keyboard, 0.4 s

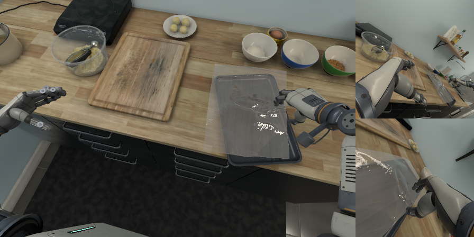R 347 526 279, 13 97 20, -41 -13 90, 53, tips 15 13 125, 24 81 125, 6 80 126, -10 40 66, -21 39 60. L -362 464 258, 98 19 -3, -5 11 -99, 96, tips 15 12 123, 21 -106 124, 4 -106 125, -13 -107 122, -28 -104 102. Camera 1556, 0 90 44, 100 0 0

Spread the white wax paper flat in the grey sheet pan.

R> a19 r5 s16 i2 e11 j8 x1
